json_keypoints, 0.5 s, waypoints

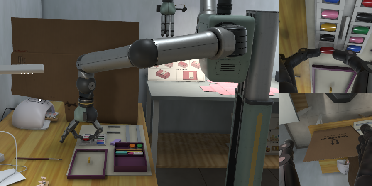R 279 -251 433, 0 0 -100, 0 100 0, 126, tips 0 -75 145, 23 74 147, 0 74 147, -23 74 147. L 614 219 28, 3 0 -100, -100 -9 -3, 21, tips 0 22 129, 23 -91 138, 0 -17 130, -23 -91 138. Base. Camera 385 1426 565, 1 -96 -27, -100 -2 3
{"right": {"points": [279.0, -250.8, 553.0, 278.8, -323.7, 433.0, 278.8, -177.6, 433.1], "thumb": [0.0, -75.3, 145.1], "index": [23.0, 73.6, 146.7], "middle": [0.0, 73.6, 146.7], "ring": [-23.0, 73.6, 146.7]}, "left": {"points": [611.2, 219.0, 147.9, 594.1, 217.4, 27.4, 634.8, 220.9, 28.5], "thumb": [0.0, 22.0, 128.7], "index": [23.0, -90.8, 137.9], "middle": [0.0, -16.6, 130.5], "ring": [-23.0, -90.7, 137.8]}, "base": [0.0, 0.0, 0.000]}

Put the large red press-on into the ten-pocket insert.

{"right": {"points": [279.2, -250.5, 553.0, 279.0, -323.5, 433.0, 279.0, -177.4, 433.0]}, "left": {"points": [611.8, 220.0, 134.8, 602.1, 219.0, 14.5, 627.9, 221.3, 15.2], "thumb": [0.0, 20.4, 128.1], "index": [23.0, -90.9, 137.9], "middle": [0.0, -13.9, 129.3], "ring": [-23.0, -90.0, 138.0]}, "base": [-0.1, 0.1, 0.000]}
